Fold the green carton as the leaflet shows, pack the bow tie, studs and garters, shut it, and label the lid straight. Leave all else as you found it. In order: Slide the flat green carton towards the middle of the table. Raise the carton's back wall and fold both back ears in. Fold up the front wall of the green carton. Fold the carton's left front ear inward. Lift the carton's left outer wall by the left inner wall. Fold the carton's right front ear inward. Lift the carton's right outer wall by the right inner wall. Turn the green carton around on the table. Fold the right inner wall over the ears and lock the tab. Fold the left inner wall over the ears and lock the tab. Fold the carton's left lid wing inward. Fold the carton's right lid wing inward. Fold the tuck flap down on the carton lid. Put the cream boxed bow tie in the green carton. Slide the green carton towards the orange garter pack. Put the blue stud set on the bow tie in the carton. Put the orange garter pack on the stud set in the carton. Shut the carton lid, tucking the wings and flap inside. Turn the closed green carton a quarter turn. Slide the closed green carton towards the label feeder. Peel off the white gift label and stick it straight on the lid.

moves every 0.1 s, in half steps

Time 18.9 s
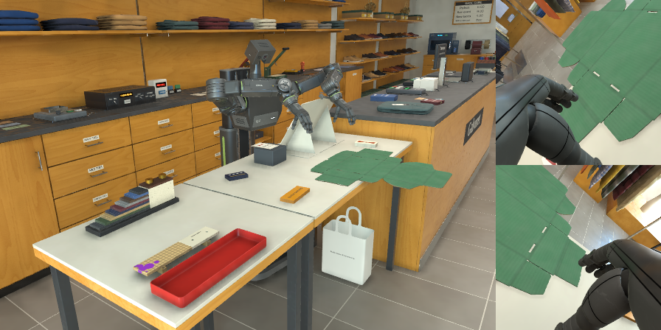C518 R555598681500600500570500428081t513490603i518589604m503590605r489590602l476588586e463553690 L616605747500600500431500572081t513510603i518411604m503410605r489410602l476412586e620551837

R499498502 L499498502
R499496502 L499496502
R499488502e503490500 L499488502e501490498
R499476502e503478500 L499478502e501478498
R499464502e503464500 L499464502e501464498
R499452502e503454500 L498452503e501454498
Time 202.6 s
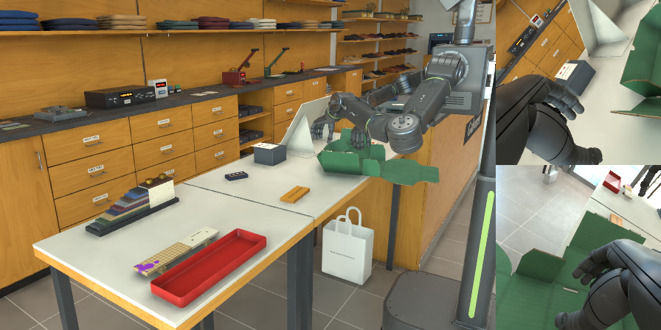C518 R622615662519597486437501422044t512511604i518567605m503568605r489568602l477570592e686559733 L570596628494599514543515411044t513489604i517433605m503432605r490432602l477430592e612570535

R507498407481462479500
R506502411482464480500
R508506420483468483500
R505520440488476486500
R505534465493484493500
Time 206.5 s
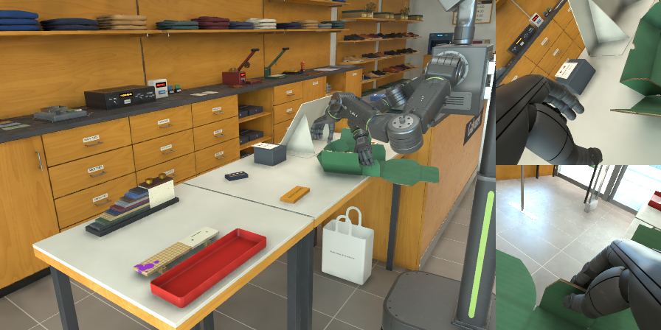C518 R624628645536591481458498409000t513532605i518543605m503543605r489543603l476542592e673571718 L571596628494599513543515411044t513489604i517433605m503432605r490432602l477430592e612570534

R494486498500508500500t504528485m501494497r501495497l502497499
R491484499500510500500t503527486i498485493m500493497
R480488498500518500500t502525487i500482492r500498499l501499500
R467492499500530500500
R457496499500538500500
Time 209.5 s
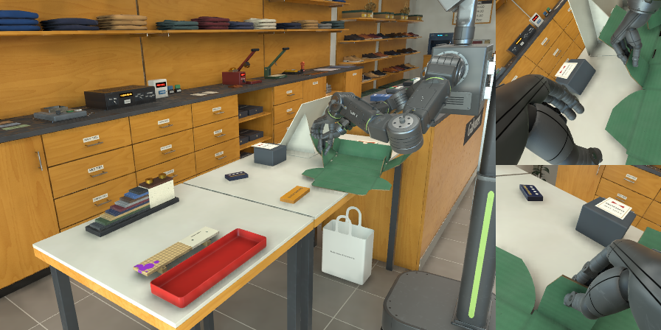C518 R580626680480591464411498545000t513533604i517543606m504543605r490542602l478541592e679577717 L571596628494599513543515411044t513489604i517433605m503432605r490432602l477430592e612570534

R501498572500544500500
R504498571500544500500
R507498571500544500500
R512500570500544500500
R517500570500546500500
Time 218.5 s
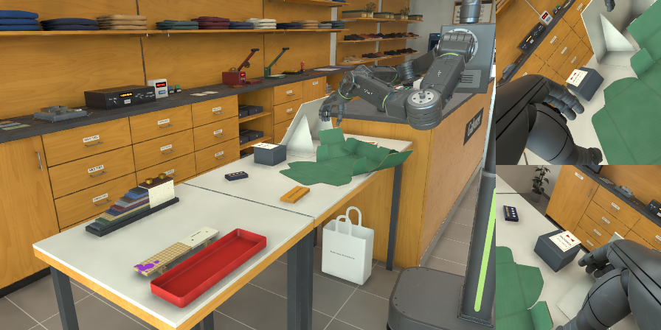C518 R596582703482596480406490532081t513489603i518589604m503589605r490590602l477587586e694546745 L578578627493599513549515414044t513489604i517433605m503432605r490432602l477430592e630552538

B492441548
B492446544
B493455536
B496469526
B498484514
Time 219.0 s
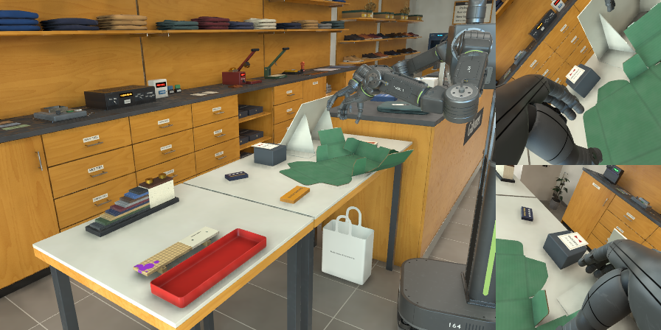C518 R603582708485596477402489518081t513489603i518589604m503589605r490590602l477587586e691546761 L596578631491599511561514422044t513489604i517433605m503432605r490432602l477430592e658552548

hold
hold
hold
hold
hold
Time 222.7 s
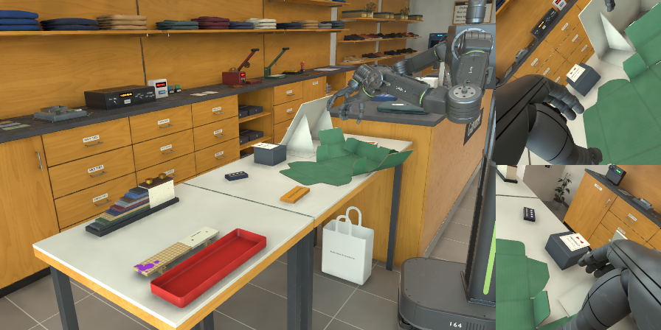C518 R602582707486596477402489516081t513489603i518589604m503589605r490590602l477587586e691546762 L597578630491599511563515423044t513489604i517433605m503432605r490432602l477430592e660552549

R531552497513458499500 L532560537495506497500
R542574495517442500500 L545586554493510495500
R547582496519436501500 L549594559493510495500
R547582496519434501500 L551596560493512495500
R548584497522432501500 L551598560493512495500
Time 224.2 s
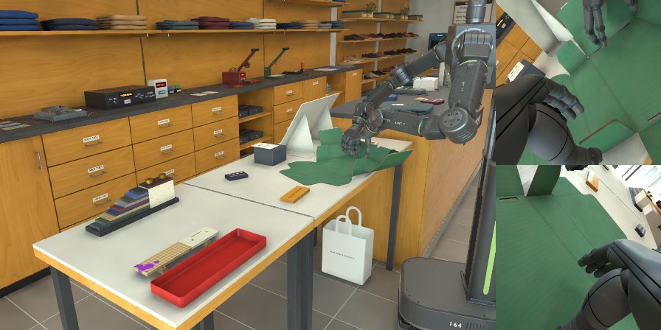C518 R620631706498600498427497431081t513489603i518589604m503589605r490590602l477587586e691551759 L613619649498600504553505416044t513489604i517433605m503432605r490432602l477430592e666572565

R503572500
R503556500
R503534500
hold
Rm500501501
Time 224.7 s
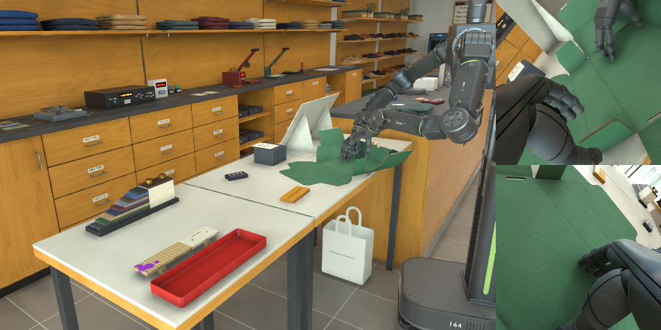C518 R620640706497600498427497431081t513488603i518589604m503589605r490590602l477587586e690556754 L613619649498600504553505416044t513489604i517433605m503432605r490432602l477430592e666572565

Rt500501501
Rt500502501m500502501
hold
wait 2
Rt499503501 L497498500
Rm499503501
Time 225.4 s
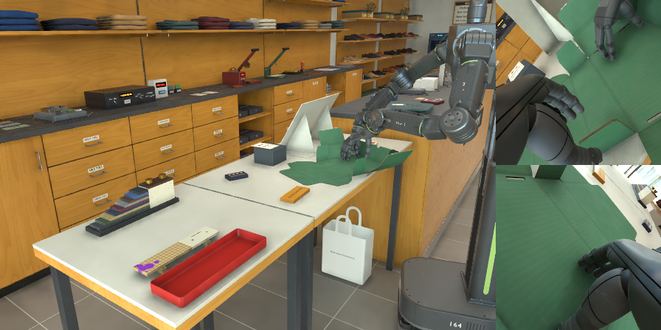C518 R620640706497600498427496432081t513489603i518589604m504589605r490590602l477587586e690556754 L613619649498600504553505416044t513489604i517433605m503432605r490432602l477430592e666572565

hold
L497500500
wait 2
Rm499503501
L500506500t500495500i500505500m500505500r500505500l500505500
Rt498503501 L500516500
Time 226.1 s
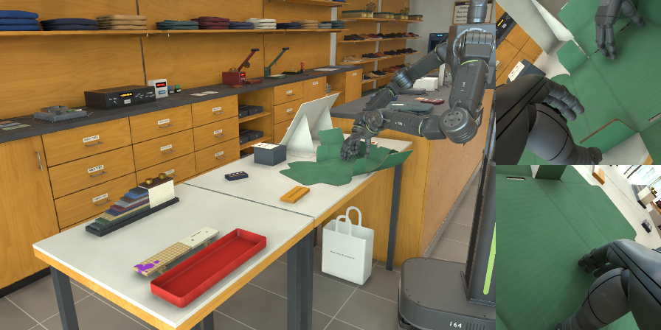C518 R620640706497600497427496432081t513489603i518589604m504589605r490590602l477587586e690556754 L613619649498600504553505416043t513489604i517433605m503433605r490433602l477431592e666572565

Rm498504501 L500526500t500495500i500505500m500505500r500505500l500505500
Rm498504500 L498532499t500496500i500505500m500505500r500505500l500505500
L498536499500502500500t500496500i500505500m500505500r500505500l500505500
R503514500502500497500 L498536499t500496500i500505500m500505500r500505500l500505500
L498532499t500496500i500505500m500505500r500505500l500505500
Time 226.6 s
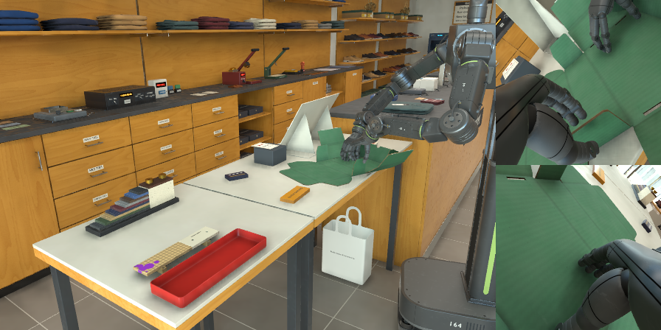C518 R620640706497600498427496432081t512489603i518589604m503589605r490590602l477587586e690556754 L613625649498600505553505415026t513481604i517442605m504442605r490442602l477440592e667573566

Lt500496500i500505500m500505500r500505500l500505500
Lt500496500i500505500m500505500r500505500l500505500
Rm499504500 Lt500496500i500505500m500505500r500505500l500505500
Lt500496500i500505500m500505500r500505500l500505500
Rt499503501 Lt500496500i500505500m500505500r500505500l500505500
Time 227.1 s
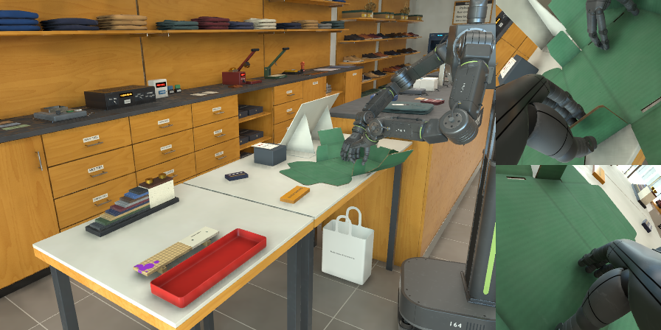C518 R620640706497600498427496432081t512490603i518589604m503589605r490590602l477587586e690556754 L613627649498600504553505415014t513476605i517450606m504450605r490449602l476448592e667574567

Lt500495500i500506500m500505500r500505500l500505500
Lt500495500i500506500m500505500r500505500l501506500
Lt500495500i500506500m500505500r500505500l501506500
Lt500495500m500505500r500505500
L508498506497500505500t500495500
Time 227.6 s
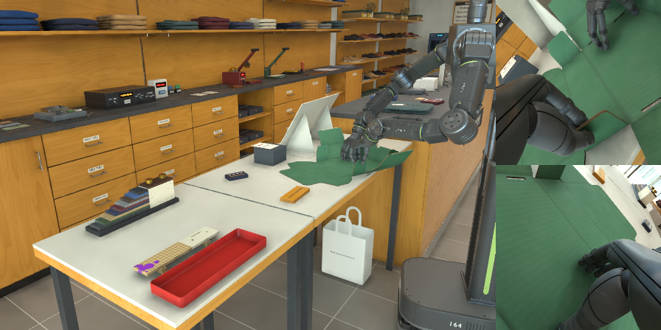C518 R620640706497600498427496432081t512490603i518589604m503590605r490590602l477587586e690556754 L613627649498600504553505415001t513471605i517457606m504456606r490456603l477456592e667574567

L521492515492500511500t500493498i500505498m500502499r500506500l500505500
Rt499502501 L534488524487502518500t502480491i499511495m500504497r500503498
L545488529484502523500t505469483i498517492m501508495r501506497
Rm498505500 L549492535481500523500t507466480i498517491m501508495r501507497
Rt500503501m498504500 L550496537478496524500t507467481i498519490m501509495r501506497
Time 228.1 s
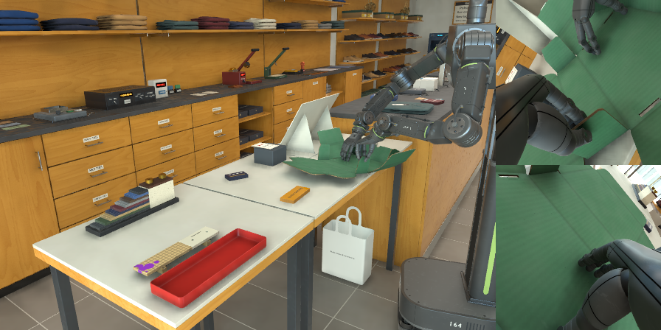C518 R620640706497600498427496431081t511487602i518589604m504593605r490590602l477587586e690556754 L619625653485599495551504414000t512467604i518458605m505457605r489458603l477460592e672577569

Rm498502500 L547502541477492523500t506468482
Rt503506502 L546510542477490523500t506469482r502507497
Rm498498501 L543518543479488519500m497509495r502506497
Rt506508503m498497501 L542528542485488514500
Rt506509504i499501500m498495502 L540538538495488504500
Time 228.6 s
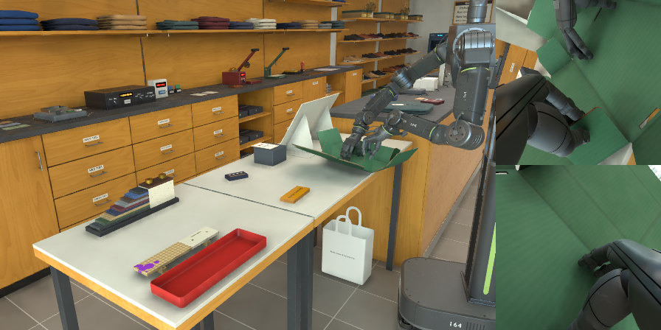C518 R620640706497600498428497431081t509486601i518589604m503595604r490590602l477587586e690556754 L626626660472594481557500418000t509467603i518457606m502458605r490458603l477460592e681584580

Rt507510504m498494502 L533550533507488490500t507469483r501505498
Rt508511504m499493502 L527558524518490478500
Rt509511504m499491502 L520562517529492469500
Rt510511504m499490502 L510556507528494471500m503508496r500504498l504503499
Rm500489502 L500542500
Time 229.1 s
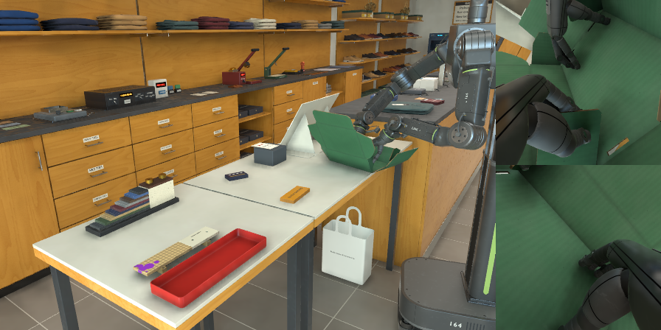C518 R621640706497600498428497431081t509488602i517589604m502595604r490590602l477587586e690556754 L631632666486599491563502422000t512467603i518456606m504459604r490462601l477461592e685586585

Rt510511504m500488502
Rt511511504m500488502 L495524494505500496500
Rm500488503
R501512498t511511504m500488503
Rm500488502
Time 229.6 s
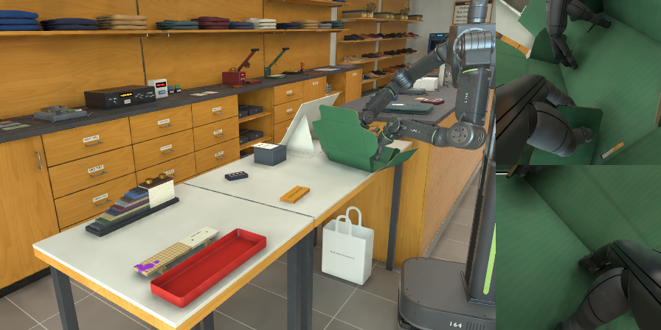C518 R621640706497600498428497431081t512489603i517589604m503591605r490590602l477587586e690556754 L631633666489599494564502423000t514467603i518456606m506460604r490463600l477461592e685586584

Rt510511503m500489502
Rm500490502 Lt504467480i497523488m498507496r500501500
L497520493504498498500t505465478i497524487
L502524494506496495500i497525487m499508495
Rt507509503m500494502 L505526493507492493500r501502499
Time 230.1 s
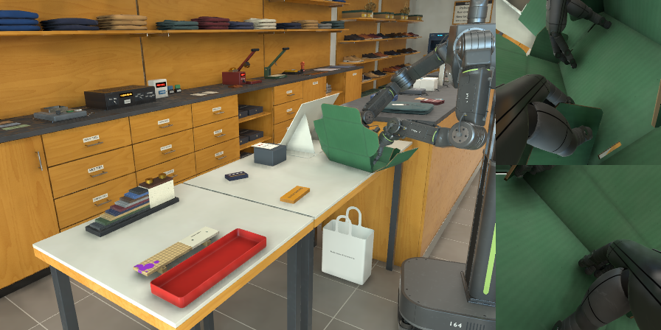C518 R620640706497600498428496431081t515491604i517589604m503586605r490590602l477587586e690556754 L632634666490599495565503424000t514466603i518455606m504459604r490463601l477461592e685586584

Rt506509502m500495501 L506528495509490491500
Rm500496501 L508526496509490491500
Rt505509502m500497501 L511524495509488491500t502468479m498510494
Rm500498502 L511526495509488491500
Rt505508502m500499502 L512526496509488491500t503467479m498509496r500501499
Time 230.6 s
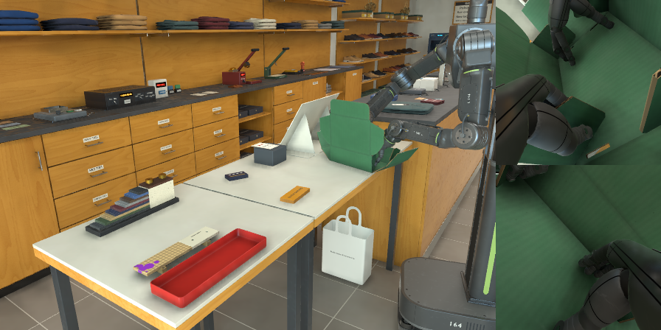C518 R620640706497600498427496431081t515490603i517589604m503586605r490590602l477587586e690556754 L633636667494600500570504429000t514465603i518455606m504458603r490462601l480462591e688587585

L508524496506492492500
Rt505507502m500500501 L505522496
Rm500501501
Rt504507502 L502522497
Rm500502501
Rt503507502m500503501
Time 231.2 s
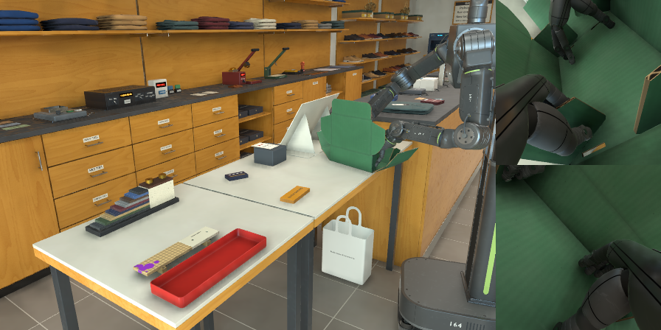C518 R620640706497600498427496431081t514490604i517589604m503586606r490590602l477587586e690556754 L634636666495600501572504430000t514465603i518456606m505458604r490460601l480461591e690587585

Rt503506502
Rm500504501
Rt503506501m500505500
R501514496501506496500t502505501 L492518494505504493500
R501510496501516496500m500506500 L478514489505514493500
R499508494501528496500 L460512487503524492500
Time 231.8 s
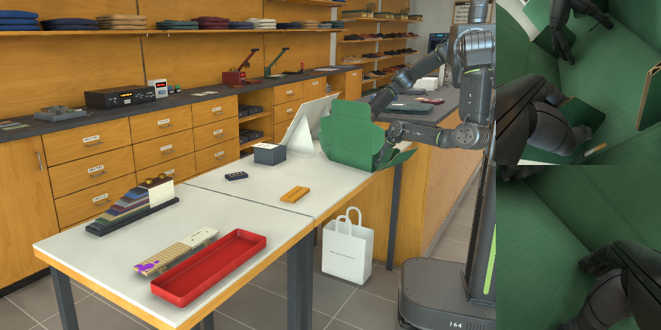C518 R621640706497600498425496433081t513491604i517589604m504587606r490590602l477587586e690556755 L634636666495600501570504429000t514465603i518456606m505458604r490461601l481462591e689587584

R496508495500536497500t503504501m500506499 L443514484502534494500
R493508495500540497500 L434514483501538496500
R493508495500542500500t505502501 L429516482501540496500
R496508495500542500500t506501501m500498500 L431516483501542496500
R498508496499544502500t507500501 L432516486499542494500
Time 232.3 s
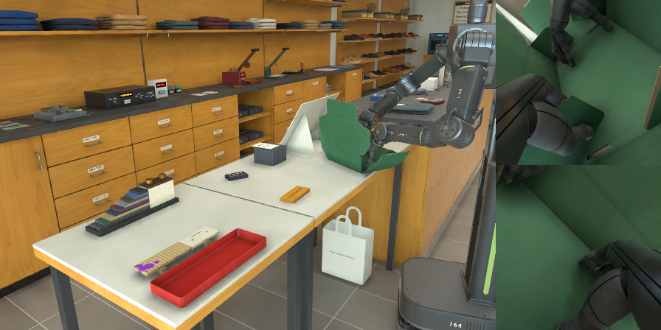C518 R620640705498600499410498456081t511493604i517589604m504593605r490590602l477587586e696562753 L622636664497600503548504412000t515465603i518455606m505459604r490463600l483463591e671581578

R498508496499544502500t507499500m500496501 L432516489499542494500
R497508493499544502500t507499500 L430516492499542494500
R497508493500544503500t507498499m499496501 L430516495500542497500
R497506493502544501500t507498499m499495501e524538466 L432516496500542497500
R497506490500544500500t507497499 L432516499500542497500
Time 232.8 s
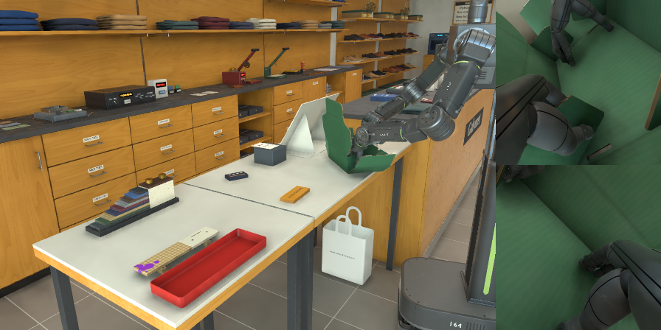C518 R620640704498600500402498483081t514492604i517589604m503592605r490590602l477587586e702571747 L610636663498600503522504402000t515465603i518455606m505459604r490463600l483463591e654573579

R497506490500544500500m499495500 L433516502498542496500
R496506488500544500500t504497499 L433516504498542496500
R495506487500544500500t502498499m500495501 L434516507498542496500
R496506485500544500500t501498499m500496501 L437516510500542497500
R494506484500544500500t499498499 L438516512500542497500
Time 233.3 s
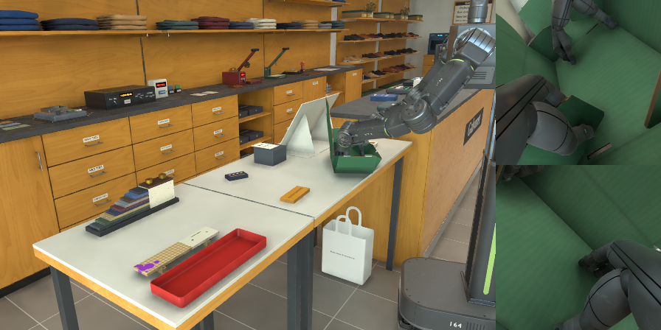C518 R619640701498600500400498508081t517490603i517589604m503591605r490590602l477587586e704577739 L599636664499600503497503400000t516465603i518455606m505459604r490463600l483463591e643569589

R495506487500536500500 L450516512500536497500
R496506492500524500500 L467514509
Rt499498499m501495501
Rt498498499
Rt498498499
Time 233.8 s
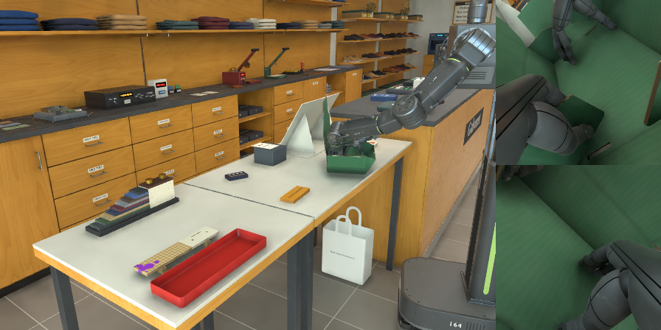C518 R619640699497600501403497524081t514491603i517589604m503590605r490590602l477587586e705580733 L593636666500600504482504402000t516465603i518455606m505459604r490463600l483463591e639567598

Rt501497499m501494502
Rt497497499 Lt502469482i498524488m499508496
R500510503t501497499 Lt501474486i498520490m499506497r500499500
R500514503t497497499 L498516499t500478490i498518492m499505498r500499501
R500516503t501497499 L502520497497496498500t500481491i499517493m500504498
Rt497497499m501496501 L509524494498492496500t499483493i498516494r500499501l495498501
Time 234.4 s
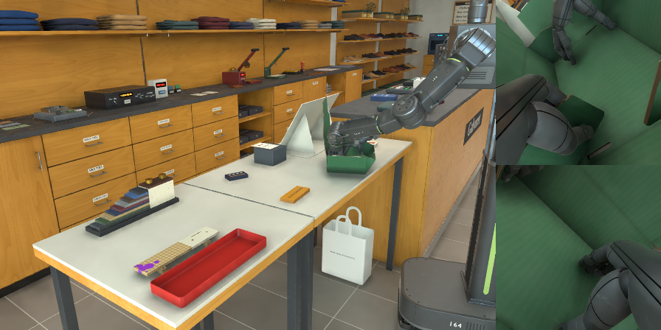C518 R619640699496600501403496524081t514491603i517589604m503589605r490590602l477587586e705580733 L593636666499600504482504402000t516466603i518455606m503459604r490462601l482463591e639567598

Rt501496499 L514528490498488496500t499484493i498515494m501503498
Rt497497498m501497501 L516532487498488496500t500485494i500514495m501503499
Rt501496499 L518534485498486496500t500484494m501502499l496499500
Rt498497499 L519534487498486496500t501484494i501511496m500502499
Rt501496499m501498502 Lt502484494i499510496
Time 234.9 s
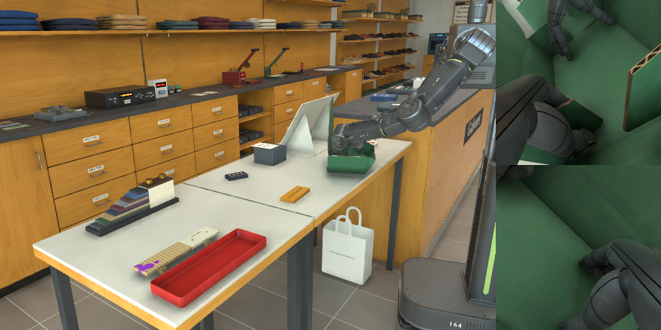C518 R618640699496600501403496524081t514491603i517589604m503588605r490590602l477587586e705580733 L595638664498600504489504401000t512469604i518458605m504459604r490461601l479461591e642569594

Rt498496498 L512522494499494494500
Rt501496498m501499502
Rt498497499m500500502 Lt503484494r500501499
Rt501496499
Rm500501502
Rm501501501 Lt504485495
Rt499496498m501502501
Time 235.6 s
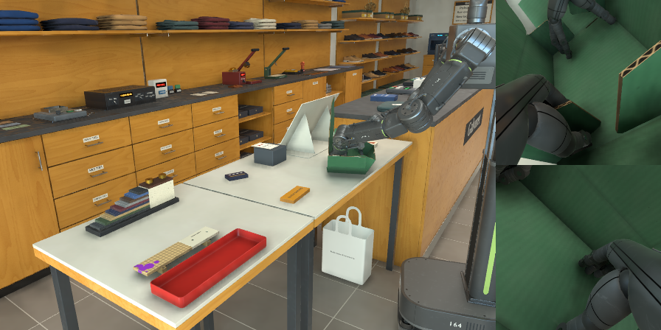C518 R618640699496600501403496524081t514490603i517589604m503587606r490590602l477587586e705580733 L596639664499600504493504400000t510469604i517459605m503458604r490459602l477460591e642569593

R502502501t501496499 L507520497
R502476501t499496499m501503501 L504524498
R500450500500494497500t501495498e492484526 L502526497
R492426497498484499500t500495498m500502500
R487414494500468500500t501500501m499500499 L505528496
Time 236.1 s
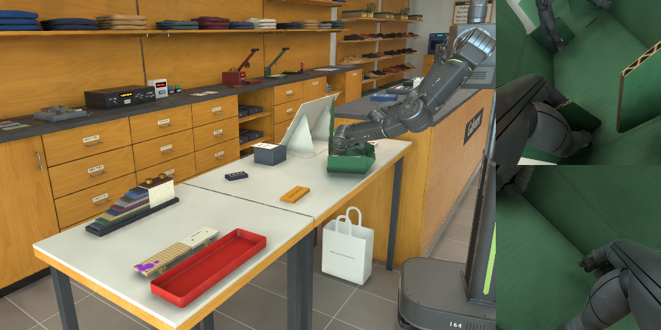C518 R618632699497600501402497520081t515486601i517589604m504591607r490590602l477587586e704578736 L596639664499600504493503400000t511469604i517459605m503458604r490459602l477460591e642569594

R480414486498454499500t500503502
R475412483501442498500t499503502
R474412482500436500500t498502501
R474412484500436500500
R479416488498438499500
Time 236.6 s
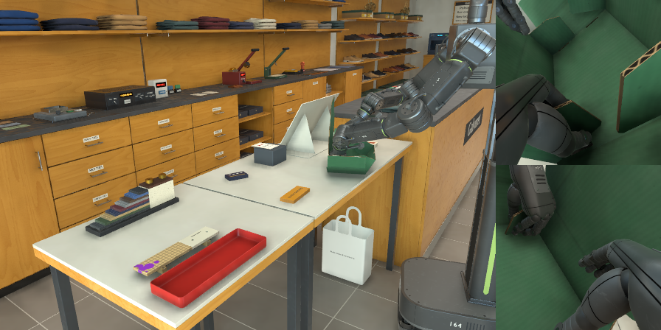C518 R614615696497600500402497481081t513489603i517589604m503590606r490590602l477587586e698569746 L596639664499600504493503400000t511469604i517459605m503458604r490459602l477460591e642569594

R494428505497452500500
R516446533495474507500
R542468566493500510500
R562486593492520511500
R575496609489532512500e621482568
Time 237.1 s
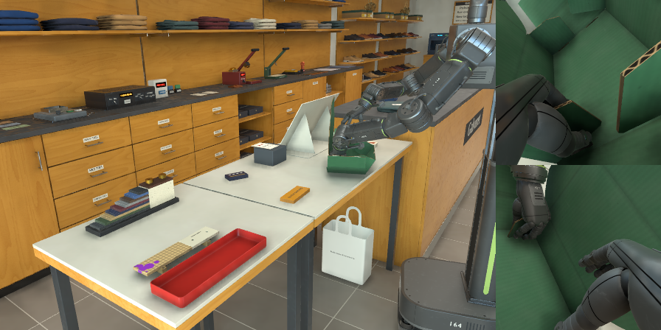C518 R620606705492600496404491472081t513490603i517589604m503590606r490590602l477587586e703563757 L596639664499600503493503400000t511469604i517459605m503458604r490459602l477460591e642569594

R583502615489536512500e630476565
R585504616488538514500e635468558
R585504616490540515500e635462548
R585504616490540515500
R586506614491540513500
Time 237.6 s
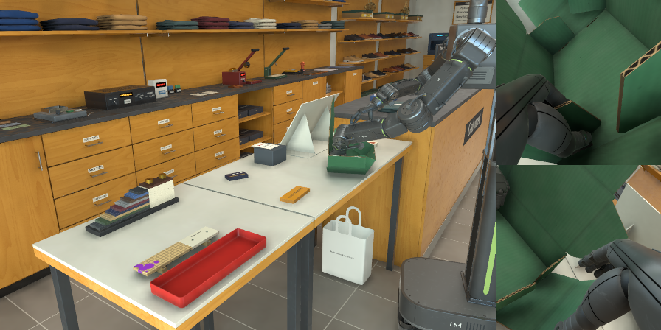C518 R635606726481598492402481497081t513490603i517589604m503590606r490590602l477587586e730557768 L596639664499600503493503400000t511469604i517459605m503458604r490459602l477460591e642569593

R578516604491538513500
R565532585492534514500
R543554557494530515500
R524578532496528517500
R509586501497524518500
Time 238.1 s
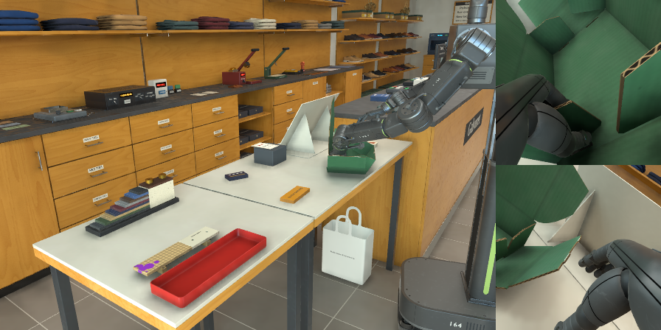C518 R647615742468595493407470522081t513490603i517589604m503590606r490590602l477587586e747554767 L596639664499600503493503400000t510469604i517459605m503458604r490459602l477460591e642569594

R498576474500522517500
R492552448505518518500
R486526426506518519500
R482508414511516520500e515580391
R480498407511516520500
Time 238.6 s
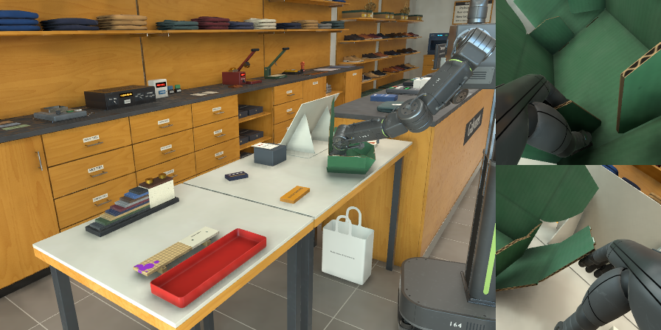C518 R646623732457590499414459531081t513490603i517589604m503590606r490590602l477587586e753572748 L596639664499600503493503400000t510469604i517459605m503458604r490459602l477460591e642569594

R477494408509514519500i501501500
R476496410508514516500
R475496414508514513500
R477498415508514513500e488542396
R478498431506512509500e487530418
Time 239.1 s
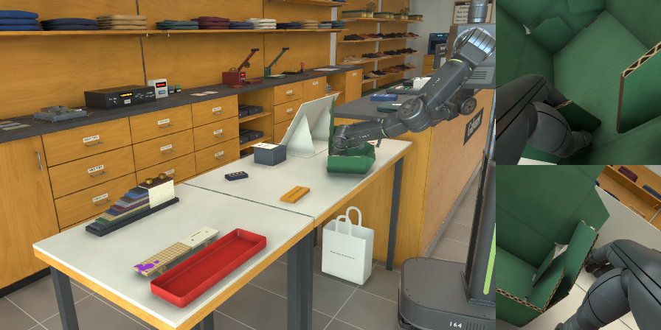C518 R642621715448585509423448536081t513490603i518590604m503590606r490590602l477587586e753583726 L596639664499600503493503400000t510469604i517459605m503458604r490459602l477460591e642569594

R483498454
R491500479
R496500492502500501500
hold
Ri501499501
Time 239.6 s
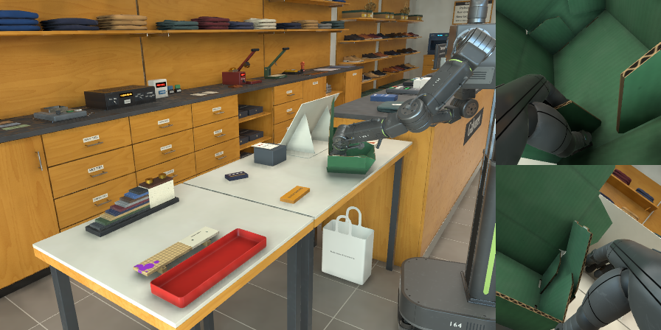C518 R640621709446583512425445538081t513490603i517590604m503590606r490590602l477587586e751585720 L596639664499600503493503400000t510469604i517459605m503458604r490459602l477460591e642569594

hold
R496502499t500503501i501496501m500497499r500497500l500497501
R490504500500498503500t500509501i501492501m500491499r500492500l500493503
R484504501t500514501i501488501m500488500r500488500l500490505
R480504501499496504500t500513500i501489500m500487500r500488500l500495502
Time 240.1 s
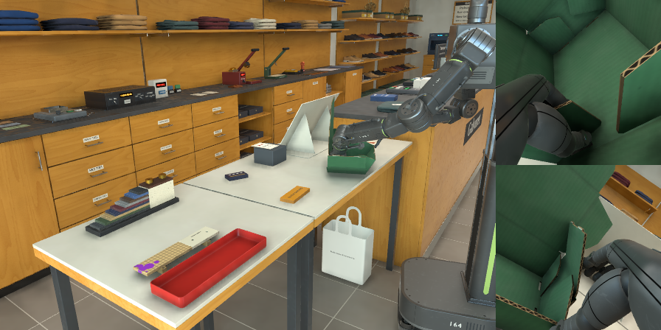C518 R639621709444582512426444537069t513500605i517582606m503580605r490580602l477578591e751585719 L596639664499600503493503400000t510469604i517459605m503458604r490459602l477460591e642569594

R480502501500498503500t500504499m500494500r500495500l500497501
R481502499502498504500t500495500i501496500m500495500r500495500
R481500499502498504500t500497500m500499500
R480500498501500506500t500510500i501497501m500498500l500498501
R480500498501502508500t501519500i501494501m500498500l500499500
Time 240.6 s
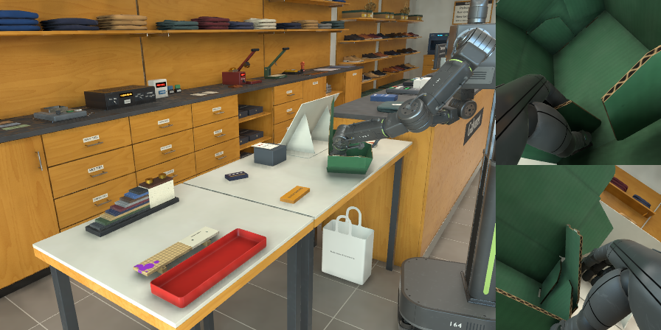C518 R636620709441580512428441536059t512503604i517576606m503574605r490574602l477575592e749586719 L596639664499600503493503400000t510469604i517459605m503458604r490459602l477460591e642569594

R480500498503504510500t501521499i501493500m500497500r500497500l500497500
R482500497504506512500m500497500
R481502499504506512500t500507499i501496500m500496500r500494500l500496499
R480502498502502511500t500502500r500495500l499497499
R477502491502492501500t501500500i501499500
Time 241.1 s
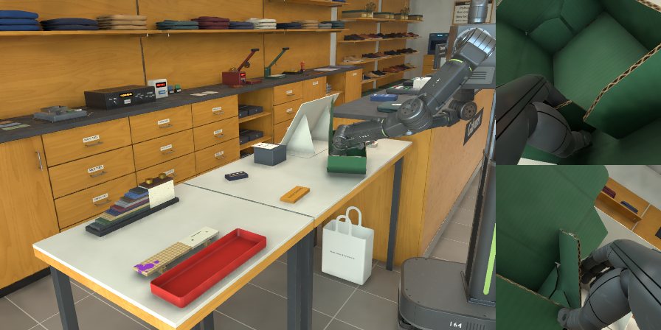C518 R633620709435575516434435537041t512516604i517569606m503569605r490568602l477568592e747587715 L596639664499600503493503400000t510469604i517459605m503458604r490459602l477460591e642569594

R476502486501482488500t502499500i501501500
R477504484497476476500t502498500i501502500
R478506487493476468500i501502500m500501500
R479508488491478464500t503499500
R479508492489482460500
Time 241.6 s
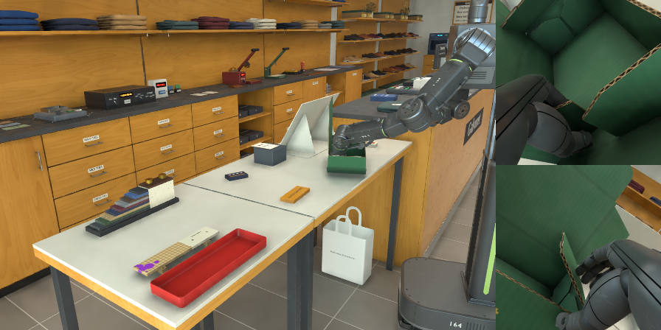C518 R631620707445583507422445530047t511512604i516573605m503570605r490567602l477568592e743587722 L596639664499600503493503400000t510469604i517459605m503458604r490459602l477460591e642569594

R480508493488486458500t502500500
R481510496489492456500
R482514497490494459500t501501500
R487518498491496464500
R491516499494496474500
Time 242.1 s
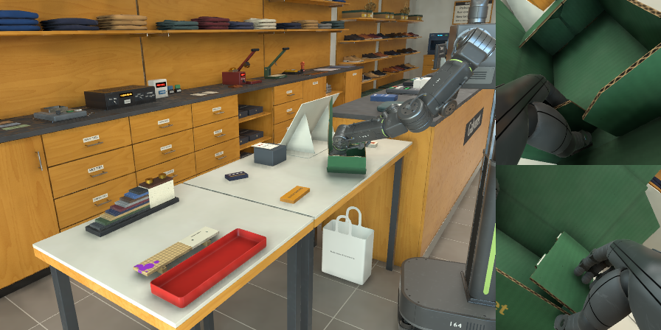C518 R628622706469595498409471528049t512509604i517572605m503569604r490567602l477568592e732585732 L596639664499600503493503400000t510469604i517459605m503458604r490459602l477460591e642569594

R493514500
hold
hold
R494512501498500496500
hold
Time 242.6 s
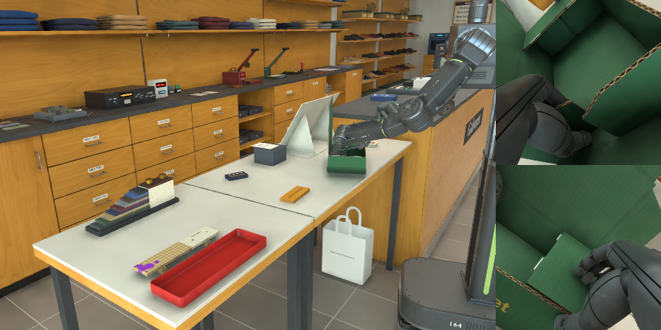C518 R628622706473596497407474527049t512509604i517572605m503569604r490567602l477568592e730584733 L596639664499600504493503400000t510469604i517459605m503458604r490459602l477460591e642569594

R499512504497490493500t501501500i500501500m500502501l500501500
R502510511496472485500t501498501i500502500m500504502r500504500l500504500
R505508518498452479500t501495501i500503500m500506502r500508500l500508499
R504506522500440476500t500494500r500509500l500508499
R504506525503434478500m500506502r500508500
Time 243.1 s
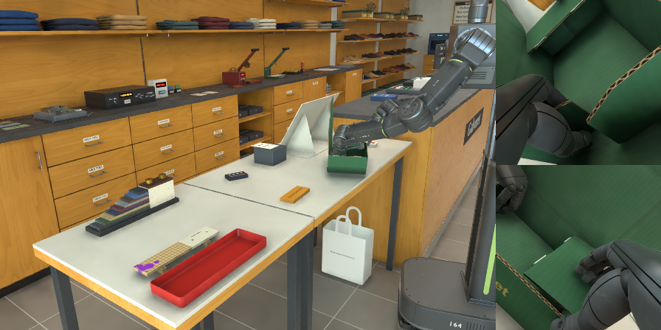C518 R630622707481598493402481508056t513505605i517575605m503571604r490573602l476575591e727579743 L596639664499600504493504400000t510469604i517459605m503458604r490459602l477460591e642569594

R502504526504434483500t499497500r500503500
R499504526504432488500t499499500m500506502
R496506527504432491500m500506502
R493508527503432495500t500501500m500506502
R493508527504432498500m500506501
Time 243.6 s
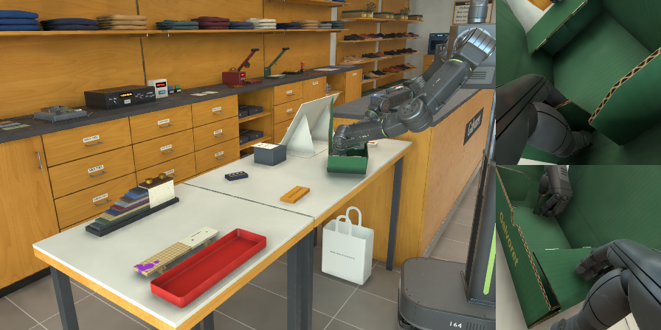C518 R630622712492599490410489459060t512502605i517575605m504575605r490576602l476577591e718565760 L596639664499600503493503400000t511469604i517459605m503458604r490459602l477460591e642569594

R490508528504432498500
R488506528504432498500m499504501
R483508520503432500500m499502501
R477514508503432500500m499500501
R472520490502434497500m498499501
